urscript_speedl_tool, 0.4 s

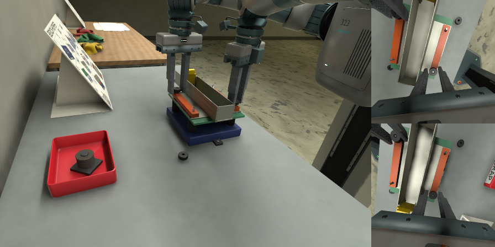R -9 263 656, 0 100 0, -86 0 -51, 33. L 167 263 590, 0 100 0, 67 0 74, 33. Base. Camera 1175, 4 51 86, 100 -7 0

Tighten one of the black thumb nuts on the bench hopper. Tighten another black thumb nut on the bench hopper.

speedl(in_tool([-0.001, 0.000, 0.000, 0.00, 0.01, -2.13]), a=5) # right
rq_move(190) # right
speedl(in_tool([0.000, 0.000, 0.000, -0.01, 0.00, -2.13]), a=5) # left
rq_move(189) # left
set_base([0.000, 0.000, 0.000])
